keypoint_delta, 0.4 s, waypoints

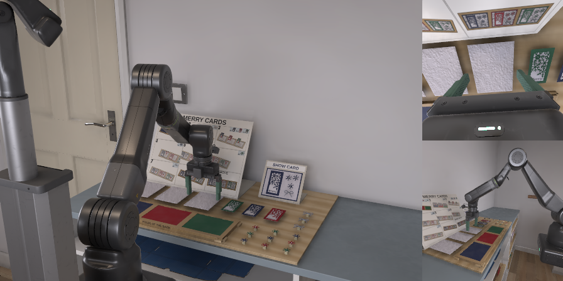R -38 709 1609, 0 100 0, 89 0 -45, 109. Base. Camera 756, 0 30 95, 100 2 0

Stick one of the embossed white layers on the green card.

R502517501496499503504500498 B500500500
